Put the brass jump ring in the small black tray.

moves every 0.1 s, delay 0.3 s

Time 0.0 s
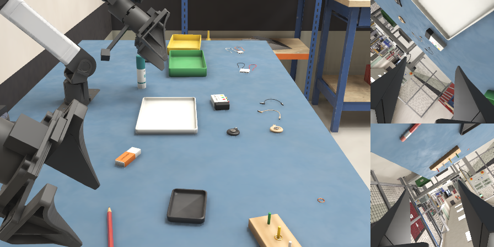C525 R473574347579560513510468594075 L488576506576559471487556582075

hold
R505499501500499503500
R513497503501497507500
R527495507500493512500
R543490510497490515494
R554491512493489516500
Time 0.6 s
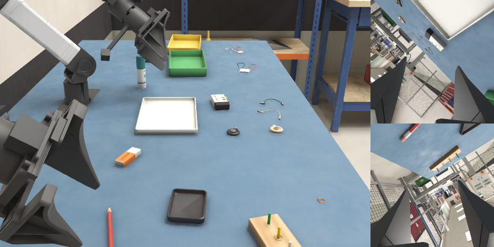C525 R473574348578561514509467594075 L488576506576559471487556582075

R560495514490490516487
R561500515487493515500
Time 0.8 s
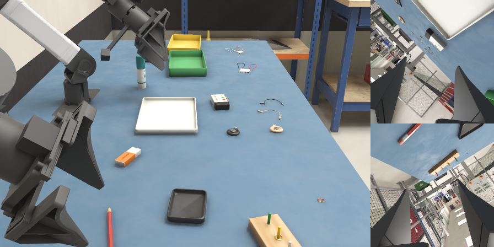C525 R477574349574565519506467594075 L488576506576559471487556582075

R562504516485495514488
R561509516484498513500
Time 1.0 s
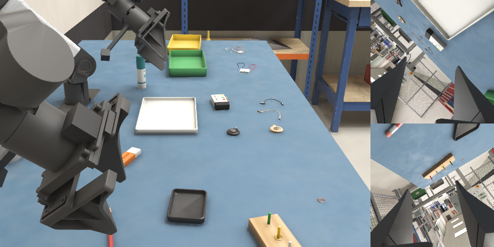C525 R486572352567570523499469595058 L488576506576559471487556582075

R560516515483500512496
R555523513482502512500
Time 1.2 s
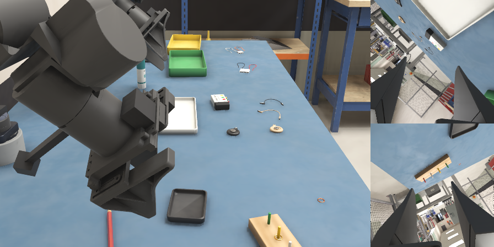C525 R496571356561575524495474596046 L488576506576559471487556582075

R548529510482503512500
R537530505484504511500
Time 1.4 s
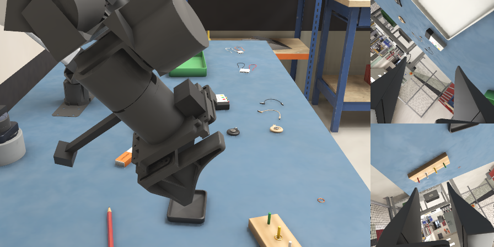C525 R507572359557579521492480598040 L488576506576559471487556582075

R524527500486505509500
R512520496490505507500
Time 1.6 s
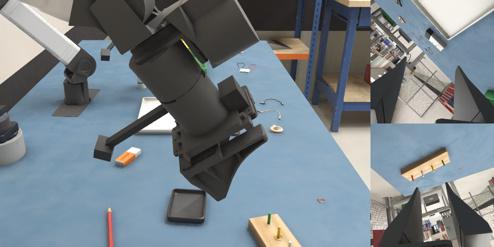C525 R516575363554583516491487599040 L488576506576559471487556582075

hold
R502505495495504504500
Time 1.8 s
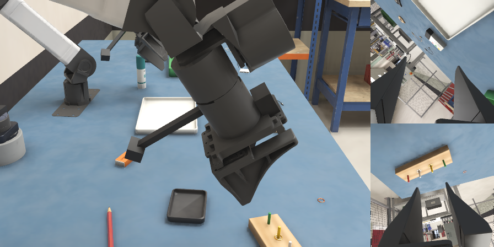C525 R523579365550586510491493599040 L488576506576559471487556582075

R502502497
hold
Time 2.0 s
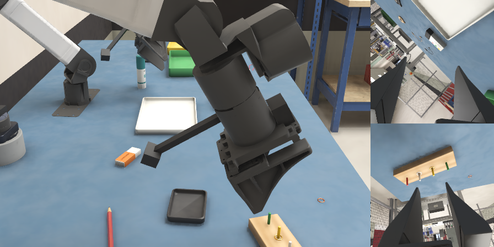C525 R524582364547588506493497600040 L488576506576559471487556582075

R501504500498502502480
R503506501499501504500
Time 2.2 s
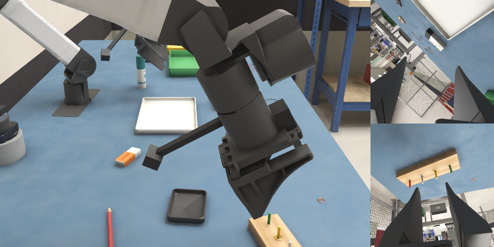C525 R524582364547588504494499600040 L488576506576559471487556582075

R507507503499501507500
R513509505498500510500
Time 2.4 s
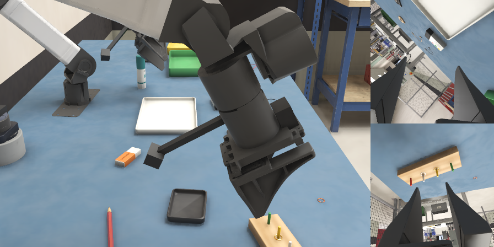C525 R525582363547588503495500600038 L488576506576559471487556582075

R517512507498500512500
R517516508497500513500
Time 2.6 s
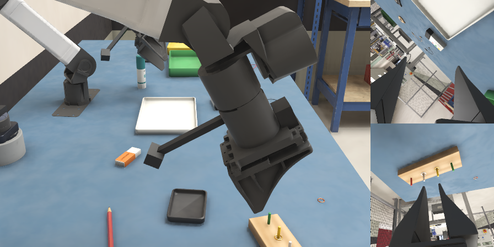C525 R525582363547588503495500600020 L488576506576559471487556582075

R514520508497500515500
R510525506496501516500
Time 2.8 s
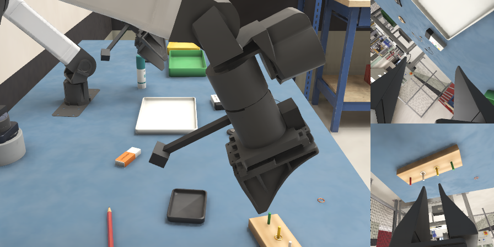C525 R528582364545589503494500600020 L488576506576559471487556582075

R505527504496501517500
R499529502496501518500
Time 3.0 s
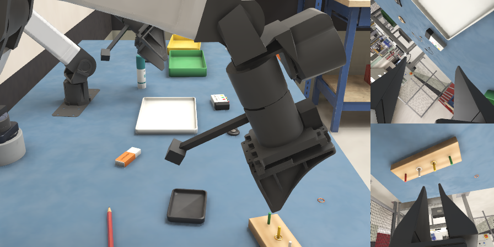C525 R533583365542591503493500600020 L488576506576559471487556582075

R494529501496501518500
R490527500496501518500
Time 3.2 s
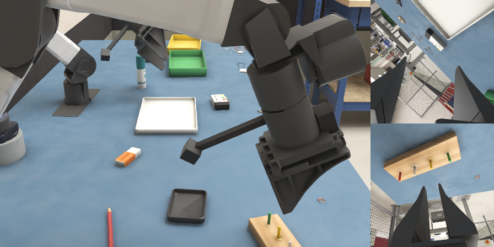C525 R537586366538593502493500600020 L488576506576559471487556582075

R487525499495501517500
R486521499495501515500
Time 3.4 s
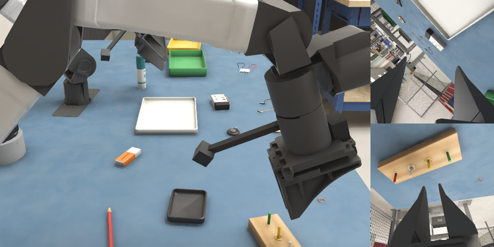C525 R539589367532595502493501600020 L488576506576559471487556582075

R486517500496501512500
hold
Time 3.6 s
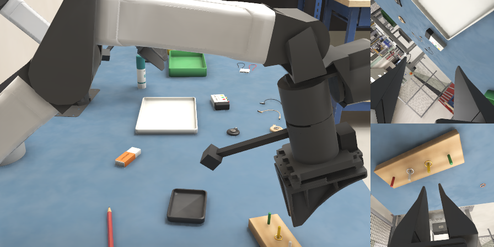C525 R539592367527596501493501600020 L488576506576559471487556582075

hold
hold
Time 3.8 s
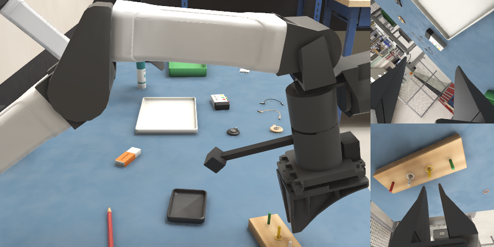C525 R539594367522598500493502600020 L488576506576559471487556582075

hold
R497508501498501504500
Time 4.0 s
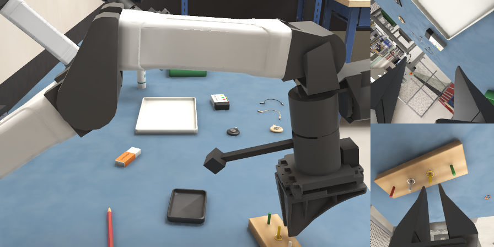C525 R537595367518598499492502600020 L488576506576559471487556582075

R492510503499500506500
R486513505499499508500
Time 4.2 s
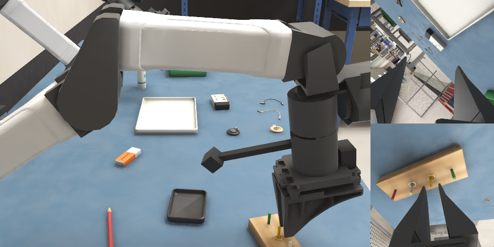C525 R536595367517598499492502600020 L488576506576559471487556582075

R483516505499498509500
R484517505
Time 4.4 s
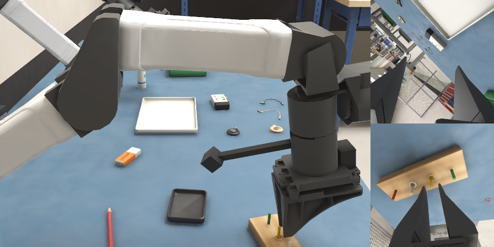C525 R536595367517598499492502600020 L488576506576559471487556582075

R486516504499499508500
hold
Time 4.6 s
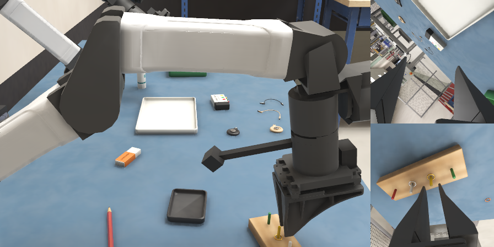C525 R536595367516599499492502600020 L488576506576559471487556582075

hold
R501507499500500501500
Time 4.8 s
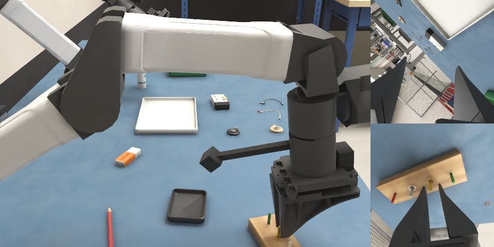C525 R534597367513599499491502600020 L488576506576559471487556582075

R508506496500501497500
R510506496
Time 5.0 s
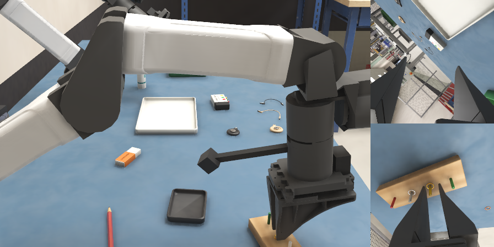C525 R534597367513599499491502600020 L488576506576559471487556582075

hold
R508506498
R507506498500501498500
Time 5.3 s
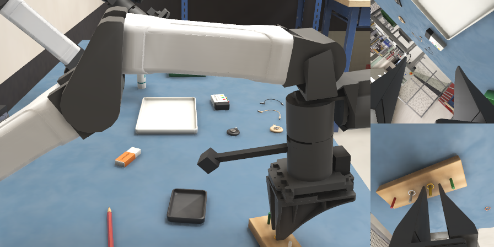C525 R534597367514599499492502600020 L488576506576559471487556582075

hold
hold
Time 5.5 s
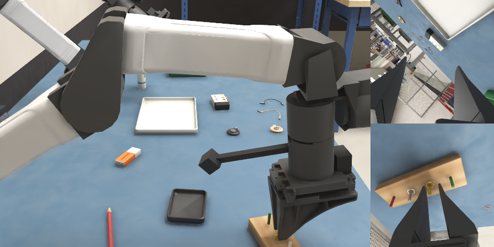C525 R535597367514599499492502600020 L488576506576559471487556582075

R506509498500501499500
R504513497500501500500
R501520497500501502500
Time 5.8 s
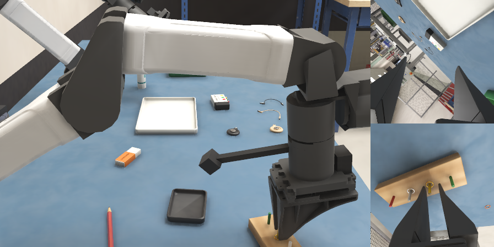C525 R535597367515599499492502600020 L488576506576559471487556582075

R499527496500501504500
R497528496
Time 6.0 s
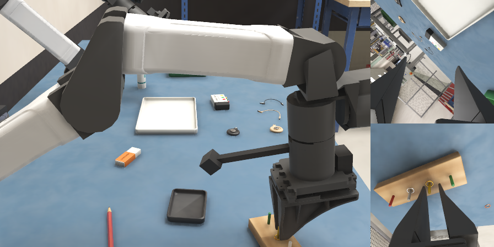C525 R535597367515599499492502600020 L488576506576559471487556582075

R496527496
hold
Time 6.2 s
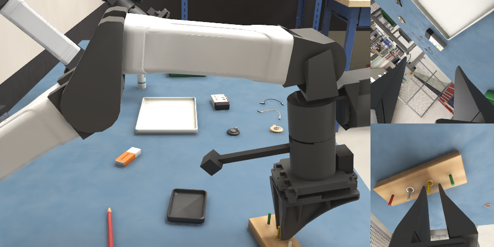C525 R536598367516599499492502600020 L488576506576559471487556582075

hold
R500504497500501500500
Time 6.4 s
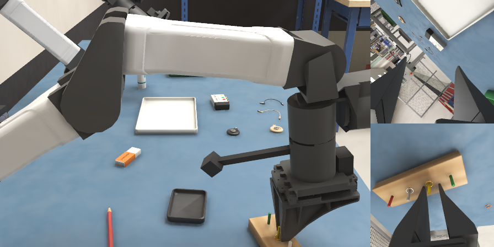C525 R536597367516599499492502600020 L488576506576559471487556582075

R503485498500501496500
R504480498501501495500
R504478499
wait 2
R504476499501501494500
R504474498
R503474498
R502476498
R501478498
hold
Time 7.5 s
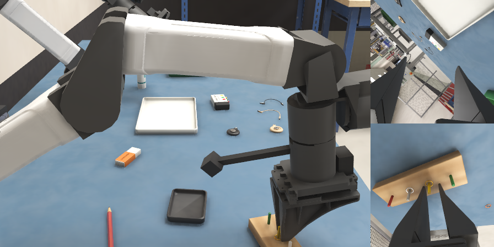C525 R536597367516599499492502600020 L488576506576559471487556582075

R501484498500501497500
hold
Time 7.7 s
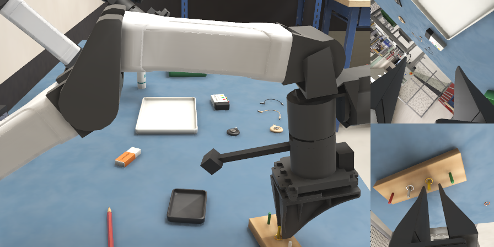C525 R536595367518598499492502600020 L488576506576559471487556582075

hold
R500501497500501500500
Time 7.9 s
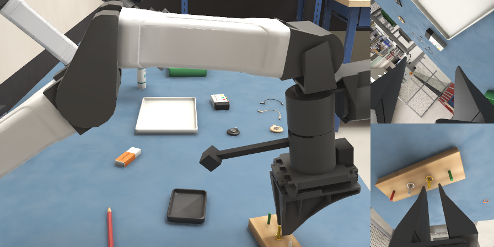C525 R536594367518598499492502600020 L488576506576559471487556582075

R498513497500501503500
R497518496500501504500
R496522496500501505500
R494528496500501507500
R492535497499501509500
R492535497
hold
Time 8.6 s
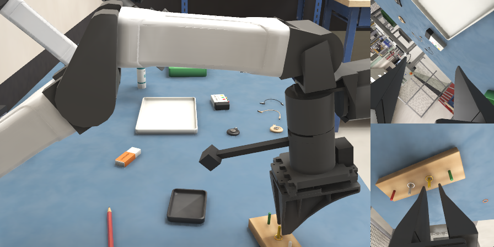C525 R536595367517598499492502600020 L488576506576559471487556582075

hold
R494523497500501506497
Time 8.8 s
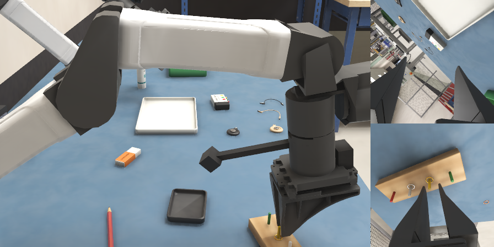C525 R535597367515599499492502600020 L488576506576559471487556582075

hold
R494523497500501506497
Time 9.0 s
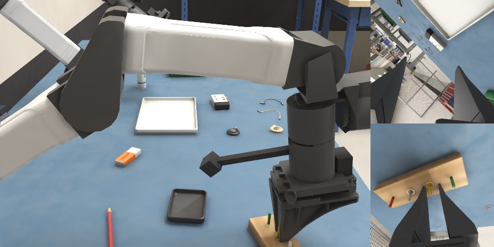C525 R535598367515599499492502600020 L488576506576559471487556582075

hold
R494523497500501506497
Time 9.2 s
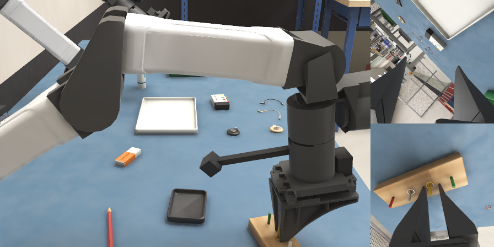C525 R535598367515599499492502600017 L488576506576559471487556582075

hold
R494523497500501506497
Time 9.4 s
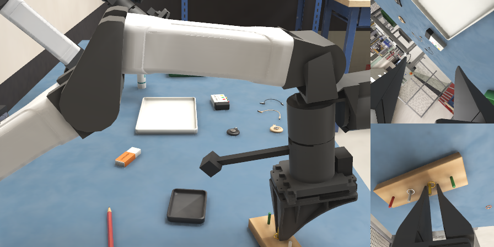C525 R535598367515599499492502600014 L488576506576559471487556582075

hold
hold
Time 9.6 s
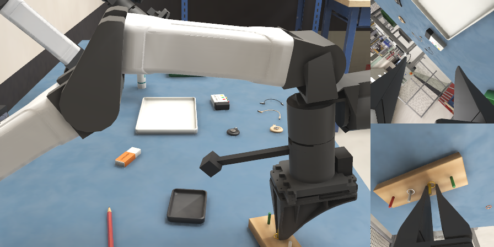C525 R535598367515599499492502600012 L488576506576559471487556582075

R499503498500501501500
R503485498500501496500
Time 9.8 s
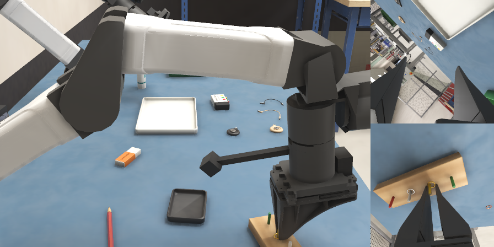C525 R535597367515599499492502600011 L488576506576559471487556582075

R502480498
R500478498
R499474498501501495500
R499470498501501494500
R499465498501501493500
R501465498
R502470498
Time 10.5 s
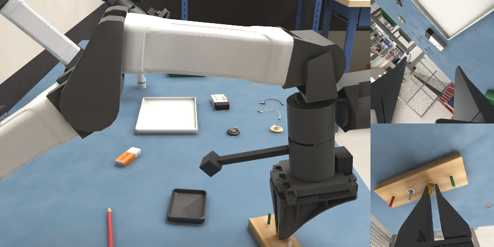C525 R535596367515599499492502600011 L488576506576559471487556582075

hold
hold
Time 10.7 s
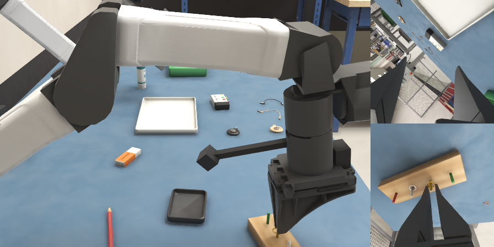C525 R535593367518598499492502600011 L488576506576559471487556582075

R495485505501498496500
R489486513502495494500
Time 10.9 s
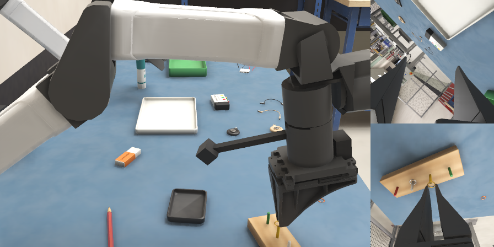C525 R535592367518598499492502600011 L488576506576559471487556582075

R476483523502492492500
R469478531503489487500
R467475538503488482500
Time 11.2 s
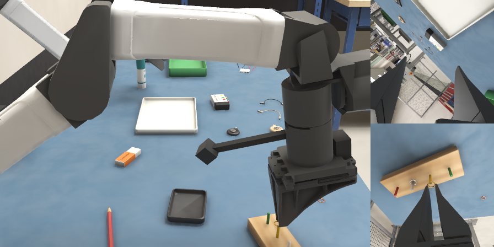C525 R534592367518598499492502600011 L488576506576559471487556582075

R467476540503489479500
R468482539503489478500
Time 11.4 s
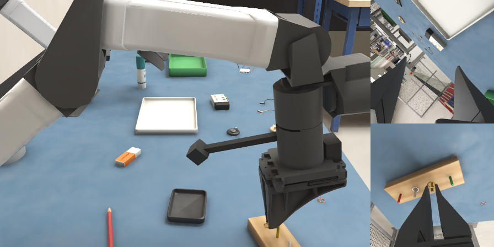C525 R527592368516599500490502599011 L488576506576559471487556582075

R470491538503490478500
R471502535503491480500
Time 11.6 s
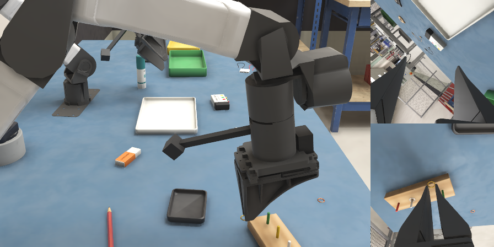C525 R519590374519598501484502599011 L488576506576559471487556582075

R476509532503491481500
R488511523503493483500
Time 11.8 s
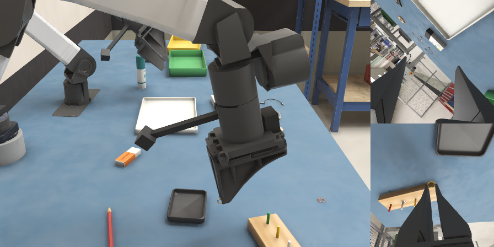C525 R512588379526596504478502598011 L488576506576559471487556582075

R499512515502494485500
R508517508501496489500
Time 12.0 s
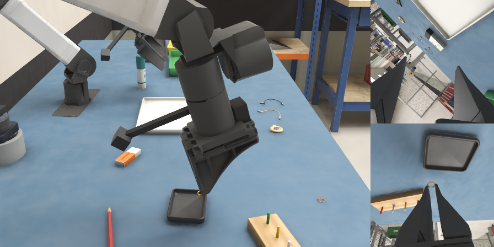C525 R505590384531595507472502596011 L488576506576559471487556582075

R511521504500498492500
R510520501
